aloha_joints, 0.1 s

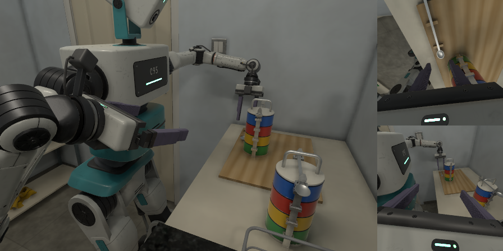R joints -7 46 47 134 -48 93 -23, 267 -212 330, 16 93 -33, 95 -23 -18, 128. L joints 116 83 -123 92 -69 82 86, 399 445 122, -2 -30 -95, 99 -16 3, 56. Torso joints 363. Base. Camera 484 -606 507, -32 87 -38, 94 35 1
[2.030, 1.441, -2.144, 1.604, -1.205, 1.430, 1.504, 0.44, -0.124, 0.798, 0.823, 2.341, -0.837, 1.617, -0.399, 1.00, 0.363, 0.000, 0.000, 0.000]

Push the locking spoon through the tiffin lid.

[1.944, 1.409, -2.167, 1.540, -1.153, 1.344, 1.521, 0.44, -0.124, 0.797, 0.824, 2.341, -0.837, 1.618, -0.399, 1.00, 0.363, 0.000, 0.000, 0.000]
